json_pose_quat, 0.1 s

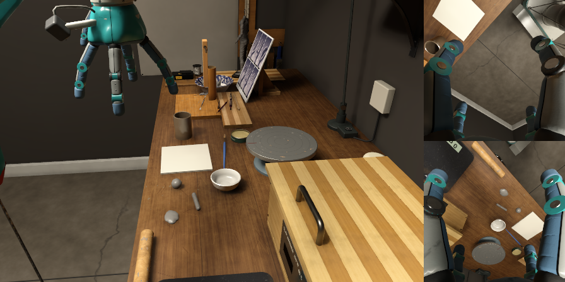R 411 79 1160, 0 0 -100, 0 100 0, 126, tips 0 -73 123, 72 0 123, 0 72 123, -72 0 123. L 348 375 1175, 0 0 -100, 0 -100 0, 115, tips 0 62 126, 56 0 128, 0 -67 124, -76 0 121. Camera 512 -424 1339, 5 87 -49, 100 -7 -2
{"right": {"position": [0.411, 0.079, 1.160], "rotation": [0.001, 0.000, -1.000, 0.000], "gripper": 0.126, "thumb": [0.000, -0.073, 0.123], "index": [0.072, 0.000, 0.123], "middle": [0.000, 0.072, 0.123], "ring": [-0.072, 0.000, 0.123]}, "left": {"position": [0.348, 0.375, 1.175], "rotation": [0.000, 1.000, 0.000, -0.001], "gripper": 0.115, "thumb": [0.000, 0.062, 0.126], "index": [0.056, 0.000, 0.128], "middle": [0.000, -0.067, 0.124], "ring": [-0.076, 0.000, 0.121]}}

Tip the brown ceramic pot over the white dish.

{"left": {"gripper": 0.103, "thumb": [0.000, 0.054, 0.126], "index": [0.036, 0.000, 0.128], "middle": [0.000, -0.061, 0.124], "ring": [-0.077, 0.000, 0.121]}}
